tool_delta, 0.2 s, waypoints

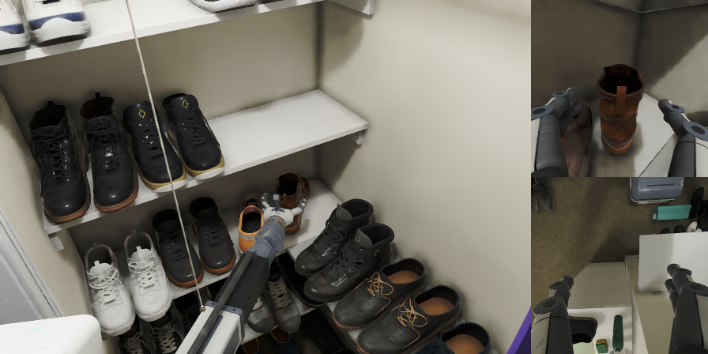R 539 745 52, 0 100 0, -44 0 90, 126, tips 0 -75 146, 12 74 147, -12 74 147. L 8 893 1070, 20 20 96, 98 0 -20, 110, tips 0 64 146, 12 -63 147, -12 -63 147. Camera 1060, -4 59 80, 100 6 0

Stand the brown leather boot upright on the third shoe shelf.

R500500500 L497502545500500500502t500501500i500499500m500499500
